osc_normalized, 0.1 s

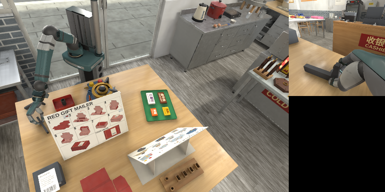R 722 259 19, 22 56 -80, 94 -34 2, 7, tips 15 35 124, 23 57 125, 7 57 125. Base. Camera 981 984 1007, -63 -17 -76, -41 90 13

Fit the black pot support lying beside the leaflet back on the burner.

[0.014, 0.004, 0.016, -0.040, 0.016, 0.029, 1.00, 0.000, 0.000, 0.000, 0.000, 0.000, 0.000, 0.000, 0.000, 0.000, 0.000, 0.000, 0.000]
